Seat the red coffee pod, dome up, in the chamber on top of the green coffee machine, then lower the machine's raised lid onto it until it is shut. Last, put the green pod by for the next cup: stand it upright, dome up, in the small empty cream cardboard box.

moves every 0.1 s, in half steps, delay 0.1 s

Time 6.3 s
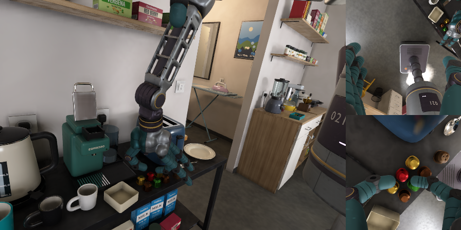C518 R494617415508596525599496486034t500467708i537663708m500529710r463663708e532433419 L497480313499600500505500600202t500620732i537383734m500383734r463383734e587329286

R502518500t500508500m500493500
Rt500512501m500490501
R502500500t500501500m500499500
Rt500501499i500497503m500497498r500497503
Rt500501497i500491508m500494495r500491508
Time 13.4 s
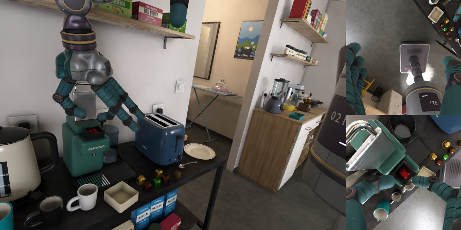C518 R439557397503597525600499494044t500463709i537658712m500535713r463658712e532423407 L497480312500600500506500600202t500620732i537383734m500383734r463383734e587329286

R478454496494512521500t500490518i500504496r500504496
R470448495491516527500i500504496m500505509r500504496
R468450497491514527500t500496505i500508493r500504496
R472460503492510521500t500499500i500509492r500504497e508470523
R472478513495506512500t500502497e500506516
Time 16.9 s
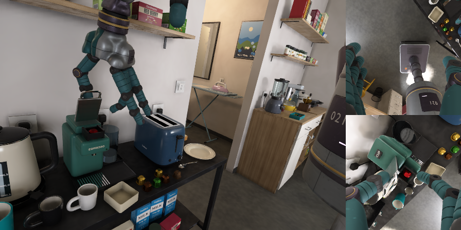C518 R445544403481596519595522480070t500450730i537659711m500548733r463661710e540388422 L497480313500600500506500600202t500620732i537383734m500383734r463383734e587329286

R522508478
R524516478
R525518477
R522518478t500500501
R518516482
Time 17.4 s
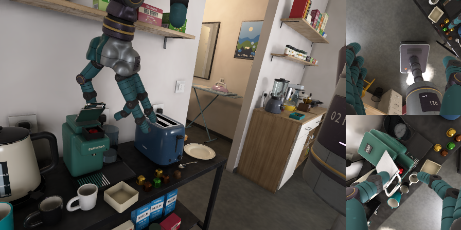C518 R451548396482596519595522480070t500450730i537659711m500548733r463661710e540388417 L497480313500600500505500600202t500620732i537383734m500383734r463383734e587329286

R518520484
R520526482
R518526486
R513522489
R513520491
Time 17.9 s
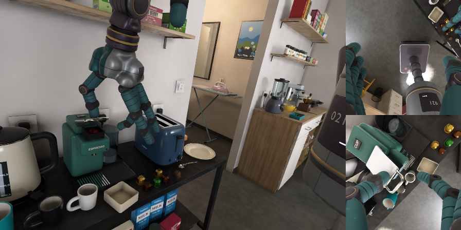C518 R455555392482596519595522480070t500449730i537659711m500548733r463661710e539390413 L497480312499600500505500600202t500620732i537383734m500383734r463383734e587329286

R511522491
R509522493
R507518495
R506510499
hold
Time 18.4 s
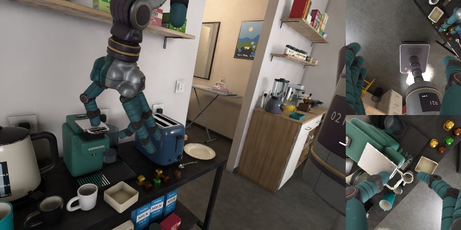C518 R456561390482596519595522480070t500450730i537659711m500548733r463661710e538393411 L497480312499600500505500600202t500620732i537383734m500383734r463383734e587329286

hold
R504500500498500498500t500500499
Rt500501499
hold
R504500500
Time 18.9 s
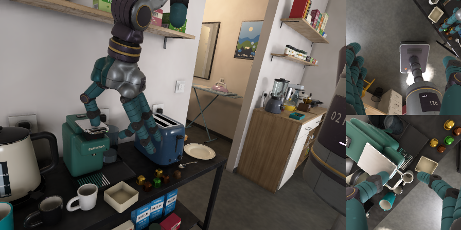C518 R456561390482596519595522479071t500449730i537659711m500548733r463661710e538393411 L497480312499600500505500600202t500620732i537383734m500383734r463383734e587329286

R504506500
R504514500
R506522501
R506526501
Rt500501501
R504520500
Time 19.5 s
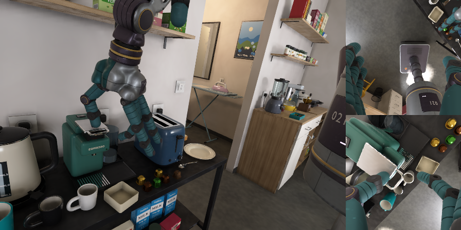C518 R456562390480596519595524479070t500450729i537659711m500548733r463661710e537394409 L498480312499600500506500600202t500620732i537383734m500383734r463383734e586329286

Rt500500502
hold
R506516501
R506498503t500499502
R506478501t500499502
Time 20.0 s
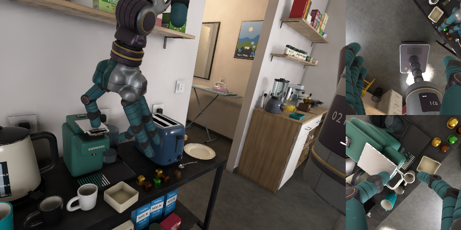C518 R456562390478596519594526479069t500450729i537659711m500548733r463661710e538393408 L498480312499600500506500600202t500620732i537383734m500383734r463383734e586329286

R511464493
R522458484
R534464482498502498500t500500499
R538472484498504498500t500503494i500505495m500497494r500504497
R541484490496512498500t500507486m500491483
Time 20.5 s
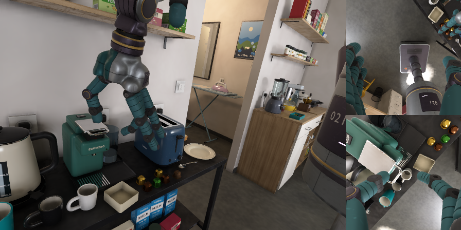C518 R460556387481597518595522479071t500449731i537659711m500548733r463661710e540387410 L497480313500600500506500600202t500620732i537383734m500383734r463383734e587329286

R545492493494520497500t500511480m500488479
R563498495490526497500t500511483m500490486
R577500494488528497500t500506495i500505495m500501502r500499500
R578510500488528497500t500499503i500502498m500499500r500494505
R568520507490526495500t500495503i500506494m500499497r500501499
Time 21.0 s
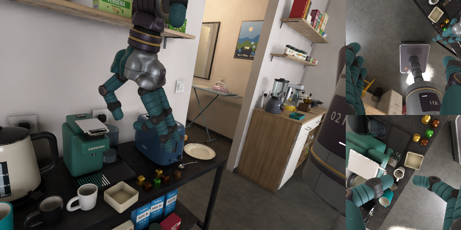C518 R474554385485598515590519461044t500463711i537658712m500535713r463663707e543379410 L497480312500600500506500600202t500620732i537383734m500383734r463383734e586329286

R551526514490522495500t500497496m500498495
R538532520490522495500t500502496i500508493m500499498
R533552530488526495500t500500498m500497499r500501500
R538570540487530495500t500501500i500504497m500495498r500495504
R541582549486532497500t500503499i500504496m500499500r500500501
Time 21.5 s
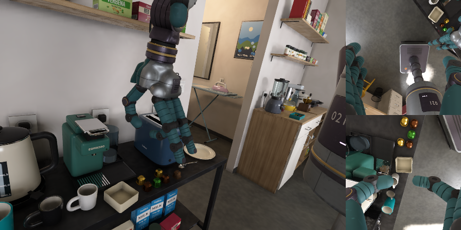C518 R487563388491599509579513440043t500462709i537660711m500533711r463664706e543381413 L497480312499600500506500600202t500620732i537383734m500383734r463383734e586329286

R543586551486532499500t500503499m500501501
R543586549486532499500m500502501
R541582547486532499500
R532566540488528499500
R527552531490524499500
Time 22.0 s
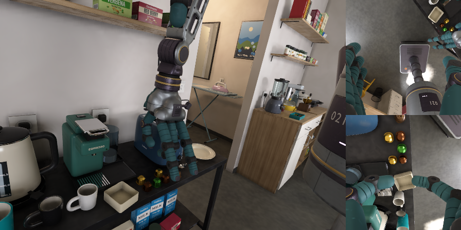C518 R496585400495600499557502418040t500464708i537664707m500532711r463664707e538395423 L497480313499600500505500600202t500620732i537383734m500383734r463383734e587329286

R518538520494516499500
R515536514496510500500
R509542509
R509554509
R507550507
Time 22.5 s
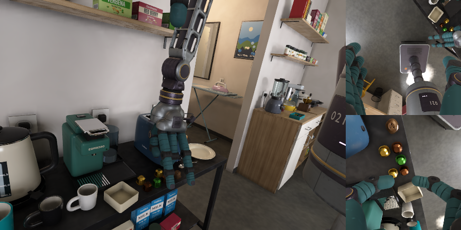C518 R501598405495600494545497411040t500464708i537664707m500532711r463664707e537406429 L497480313499600500506500600202t500620732i537383734m500383734r463383734e587329286

R504534502
R502512500
hold
hold
hold
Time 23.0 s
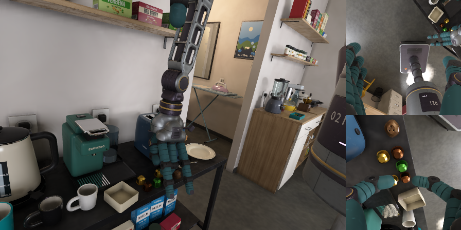C518 R501606406495600494545497411040t500464708i537664707m500532711r463664707e535413428 L497480313499600500506500600202t500620732i537383734m500383734r463383734e587329286

R502498500
hold
R502500500
R500500500
hold
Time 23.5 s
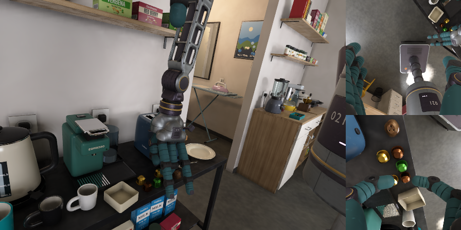C518 R501607406495600494545497411040t500464708i537664707m500532711r463664707e535413427 L497480313500600500505500600202t500620732i537383734m500383734r463383734e587329286

hold
hold
R504512502498500504500t500504500m500496500
R504528502t500502499i500498501m500497499r500499501
R506538503498500504500t500502500i500501500m500498500r500501500
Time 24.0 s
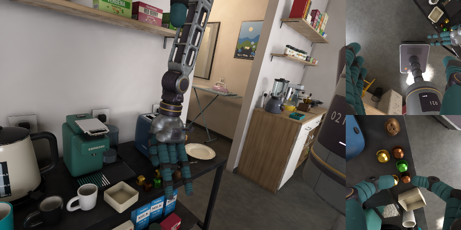C518 R501609406494600493545497411037t500466708i537664707m500531711r463664707e535414427 L497480313499600500505500600202t500620732i537383734m500383734r463383734e587329286

R502536500498500504500i500501500m500499500
R502532502t500502499i500496503m500496499r500496504
R502530502t500504500i500500501m500496500r500500499
R504524500t500509500m500492500r500502498
R504520500t500511501m500496501r500504496
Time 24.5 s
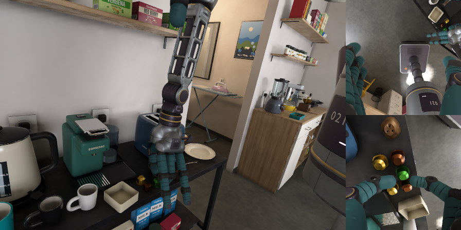C518 R501618406493599492545496411029t500469708i537663707m500526710r463659711e534423427 L497480313499600500505500600202t500620732i537383734m500383734r463383734e587329286

R502508500t500509500m500495500
R502502500500500502500t500498500m500500501
Rt500498498i500501499m500497499r500504496
Rt500499497i500497502m500495498r500501499
Rt500502498i500494505m500494497r500497502
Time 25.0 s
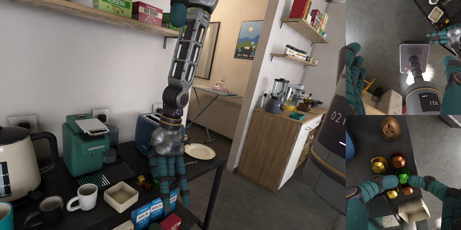C518 R501621406492599492545496411021t500473708i537662709m500523710r463658712e533426426 L497480313499600500505500600202t500620732i537383734m500383734r463383734e587329286

Rt500504498i500492507m500494498r500494505
R504494498i500494505r500494505
Rt500505498i500493505m500493497r500495504
R502494498i500493505r500494504
Ri500495504r500494504
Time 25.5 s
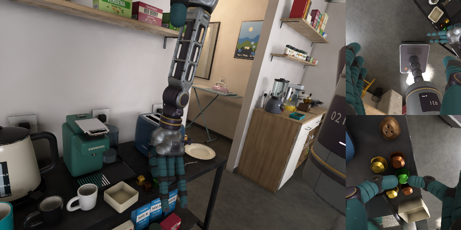C518 R501620406492599492545496411021t500473708i537646721m500522711r463648720e533426425 L497480313499600500505500600202t500620732i537383734m500383734r463383734e587329286

hold
hold
Ri500499500r500503498
hold
R502496500i500497502
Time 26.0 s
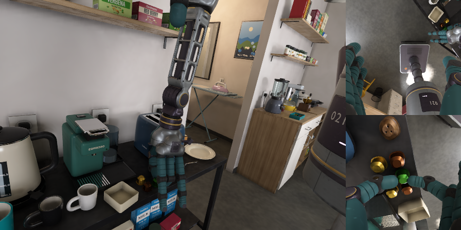C518 R501620406492599492545496411021t500473708i537642724m500522711r463639727e533426425 L497480313500600500506500600202t500620732i537383734m500383734r463383734e587329286

R502492500i500493504r500503498
R502488500
R504486500i500497502
R504478500i500497501
R502466500
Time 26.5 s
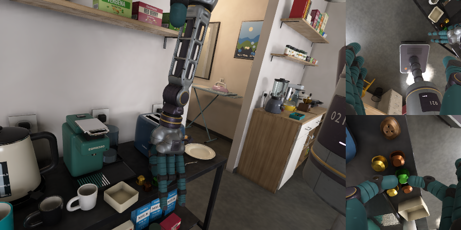C518 R501619406492599492545496411021t500473708i537636728m500522711r463639726e533424425 L497480313500600500505500600202t500620732i537383734m500383734r463383734e587329286

R498452496
R499446488i500496502
R493450475500504500500i500495502
R488466461500510502500
R478482441500516504500i500496502
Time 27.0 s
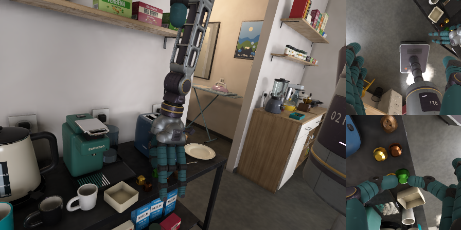C518 R499607403491599492544496410021t500473708i537629731m500522711r463639726e534414423 L497480313500600500505500600202t500620732i537383734m500383734r463383734e586329286

R472492427499520506500i500496501m500492496
R454496421499522508500
R437498427499524508500
R432500440497522508500
R434500459497518508500
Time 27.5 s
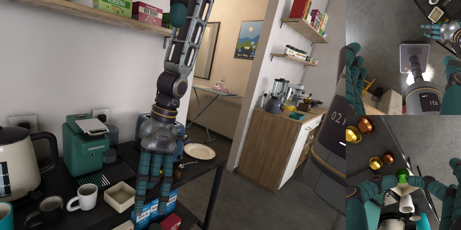C518 R487606385484598493525497403021t500473708i537624732m500522711r463639726e533413403 L497480312499600500506500600202t500620732i537383734m500383734r463383734e586329286

R446500474499514506500
R462498484499510506500
R481498492
hold
R500496502
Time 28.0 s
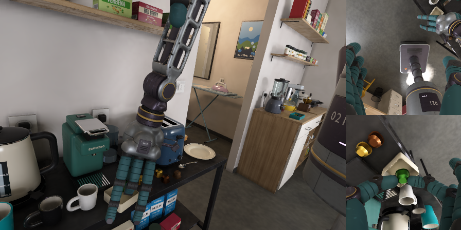C518 R476607379480598494515497401021t500473708i537624732m500522711r463639726e532417397 L497480312499600500505500600202t500620732i537383734m500383734r463383734e587329286

hold
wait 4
R502496502
hold
hold
hold
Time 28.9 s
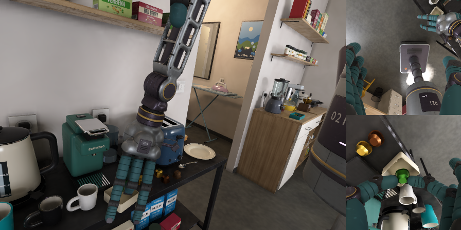C518 R476607379480598494516497401021t500473708i537624732m500522711r463639726e532417397 L497480312499600500505500600202t500620732i537383734m500383734r463383734e587329286

R492506499498502500500
R482516498
R482522500
R490520499
R496518502
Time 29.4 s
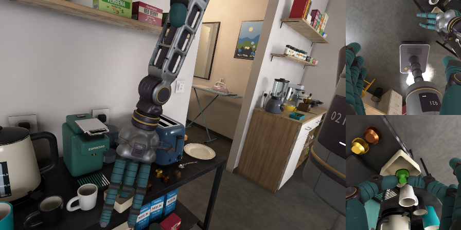C518 R473611379481598493515496401021t500473708i537624732m500522711r463639726e532422400 L497480312499600500505500600202t500620732i537383734m500383734r463383734e587329286

R500518500
R502516500
R502512500t500503499m500494497
R502506500t500501499m500498499r500501499
R502502500t500499500m500501500r500501500
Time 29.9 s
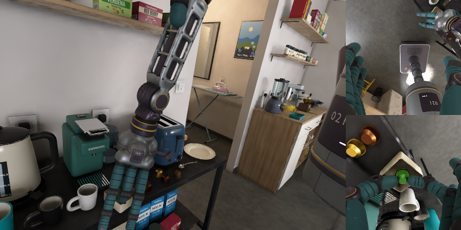C518 R472616379480598493515496401021t500473708i537624732m500522710r463639726e531428400 L497480312499600500505500600202t500620732i537383734m500383734r463383734e587329286

Rm500502500r500501499
Rt500498500m500503500r500502499
Rt500499500i500517492m500503500r500512492
Ri500527485r500517488
Rt500499500i500522487m500503500r500517487
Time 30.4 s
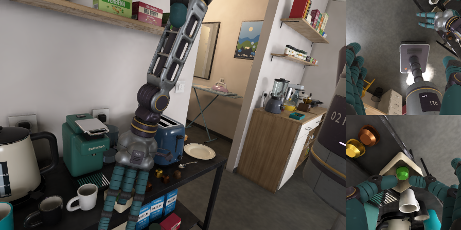C518 R472616379480598493515496401025t500471708i537633728m500525711r463645722e531428400 L497480312499600500505500600202t500620732i537383734m500383734r463383734e587329286

Rt500498500i500520486r500513489
Ri500515489r500507494
Ri500512491r500506494
R504494502i500507495r500506494
R504480500r500506494
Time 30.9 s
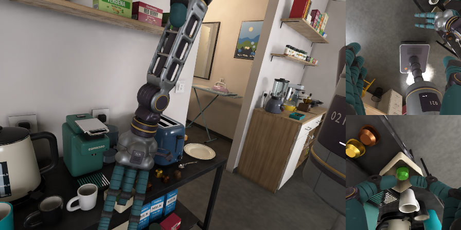C518 R472616379480598493515496401029t500470708i537662709m500527711r463656714e531428400 L497480312500600500505500600202t500620732i537383734m500383734r463383734e587329286

R504460498i500501499r500507494
R513438487r500507494
R523424476t500498500i500502498m500503500
R534416463t500492500m500508500r500506494
R541416456t500492500m500508500r500506494
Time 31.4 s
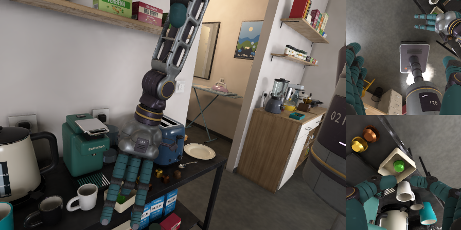C518 R475603376479597492515496401032t500469708i537661709m500529711r463658712e532416396 L497480313500600500505500600202t500620732i537383734m500383734r463383734e587329286

R541424456
R536438464
R527456473
R518470482
R511484493
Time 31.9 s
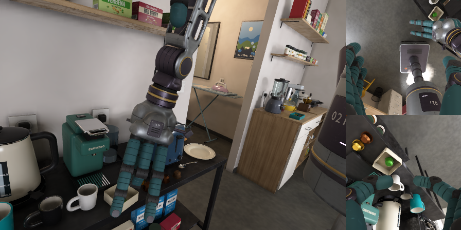C518 R483587367479597493515496401046t500461708i537662709m500536711r463657713e538398384 L497480312500600500506500600202t500620732i537383734m500383734r463383734e586329286

Rr500507494
R504498502
hold
hold
hold
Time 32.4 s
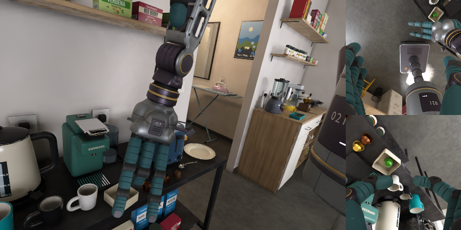C518 R484587366480598493515496401047t500461708i537662709m500536711r463664707e538396384 L497480312500600500505500600202t500620732i537383734m500383734r463383734e587329286

R502496500
hold
hold
hold
hold
